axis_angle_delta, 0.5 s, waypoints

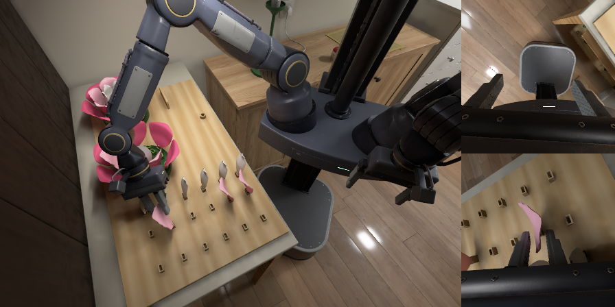R 511 -380 91, 28 47 -84, 52 -81 -28, 23. L 302 100 203, 0 0 -100, 0 -100 0, 100. Base. Camera 666 -121 684, -55 -22 -80, -39 92 2

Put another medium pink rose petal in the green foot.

right position: 0.1 0.0 -0.1; rotation: 0.64 0.76 0.15 0.1; gripper: 1.4
left position: 0.0 0.0 0.0
base: 0.0 0.0 0.0
